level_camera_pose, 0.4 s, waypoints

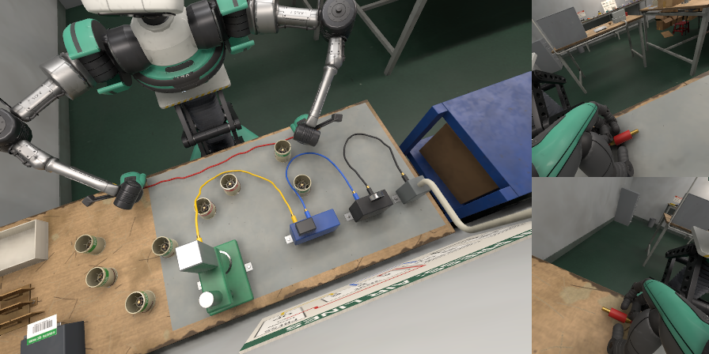R -545 813 300, -30 95 -10, -32 0 95, 13, tips 17 27 106, 18 67 107, 7 44 74, -10 40 66, -22 39 60. L 109 814 520, 31 95 10, 32 -1 -95, 13, tips 18 -27 105, 18 -67 107, 7 -43 74, -10 -40 66, -22 -39 60. Base. Camera 1609, -7 92 39, 100 8 0
R364703325470595490468500595013t500500500i500500500m500500500r500500500l500500500 L527703380531595510532499405013t500500500i500500500m500500500r500500500l500500500 B500500500

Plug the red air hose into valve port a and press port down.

R364703325469595490468499595005t500505501i501493501m500500499 L527703380531595510532499405005t500495501i501507501m500500499
